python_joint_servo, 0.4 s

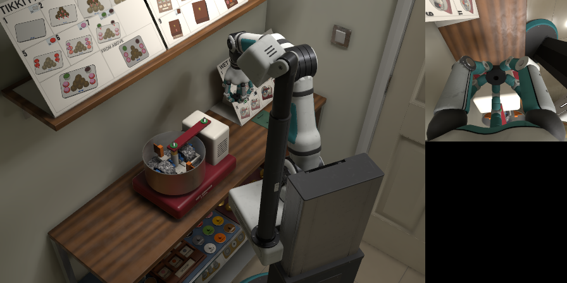R joints -1 13 102 -1 64 -143, 562 7 1113, 0 -1 -100, -81 58 -1, 32, tips 0 -24 145, 24 -8 145, 14 19 145, -14 19 145, -23 -7 145. Torso joints 701. Base. Camera -832 675 2286, 68 -28 -68, -37 -93 0
arm.servo_j([-0.016, 0.230, 1.784, -0.009, 1.124, -2.501])
arm.gripper.move(0.032)
arm.move_thumb(0.000, -0.024, 0.145)
arm.move_index(0.024, -0.008, 0.145)
arm.move_middle(0.014, 0.019, 0.145)
arm.move_ring(-0.014, 0.019, 0.145)
arm.move_little(-0.023, -0.007, 0.145)
torso.move(0.701)
base.move(0.000, 0.000, 0.000)

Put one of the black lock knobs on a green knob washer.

arm.servo_j([-0.208, 0.148, 1.828, 0.000, 1.172, -2.751])
arm.gripper.move(0.017)
arm.move_thumb(0.000, -0.012, 0.139)
arm.move_index(0.006, -0.003, 0.136)
arm.move_middle(0.004, 0.006, 0.136)
arm.move_ring(-0.002, 0.006, 0.136)
arm.move_little(-0.005, -0.003, 0.136)
